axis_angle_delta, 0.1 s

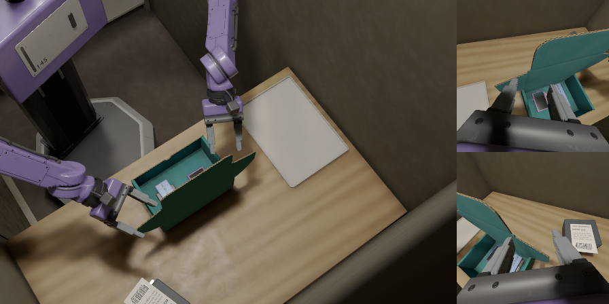R 578 -186 240, 79 27 -56, 32 -95 0, 71. L 611 80 243, 52 -49 -70, -68 -73 1, 56. Base. Camera 889 -327 1527, -19 29 -94, 78 63 4

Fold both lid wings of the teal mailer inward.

right position: 0.0 -0.1 0.0
left position: 3.5 2.1 -0.1; rotation: -0.10 -0.10 -0.99 11.6
base: 0.0 0.0 0.0
